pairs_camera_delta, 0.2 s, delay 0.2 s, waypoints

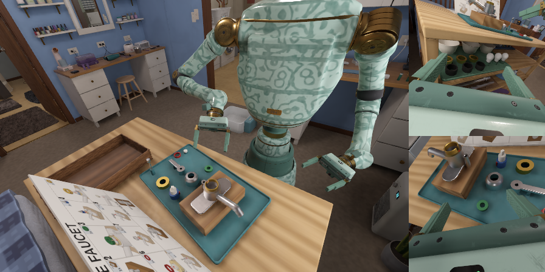R 22 43 707, -15 95 -27, -97 -8 25, 110. L 437 156 712, -93 32 -18, -34 -60 73, 110. Base. Camera 567, -8 -79 -61

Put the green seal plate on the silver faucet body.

R: position x=-1 y=+19 z=+8 rotation rx=+0.0 ry=+0.3 rz=-0.1 grip=-36 | L: position x=+0 y=+0 z=+0 | base forward=+0 left=+0 turn_left=+0.0
